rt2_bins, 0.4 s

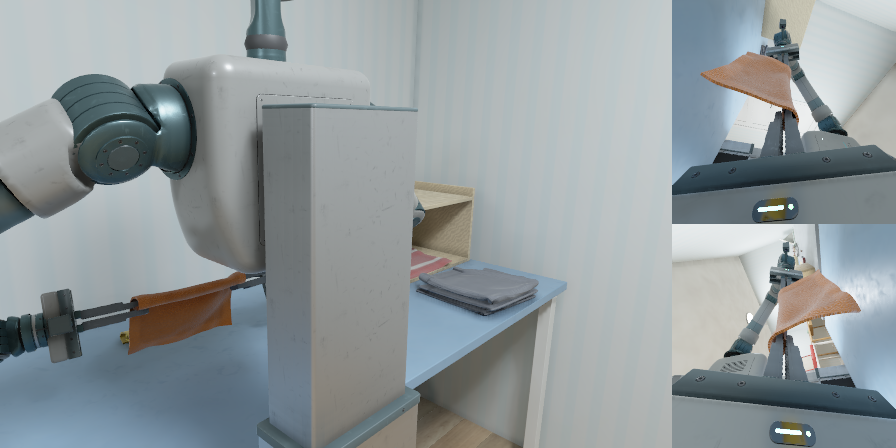R 339 -117 187, -28 95 11, -40 -1 -92, 5. L 343 104 189, -31 -95 8, 40 -6 92, 5. Base. Camera -556 467 563, 68 -70 -22, -71 -70 1

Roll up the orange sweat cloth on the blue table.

0 127 128 120 126 74 128 246 128 128 120 127 74 128 246 128 128 128
